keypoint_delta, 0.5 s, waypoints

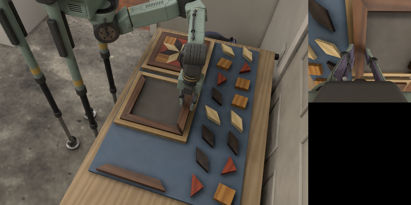R 127 804 619, 0 100 0, -95 0 31, 29. Base. Camera 878, 0 79 61, 100 0 0

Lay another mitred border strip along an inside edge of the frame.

R500506500495500501504500498 B500500500
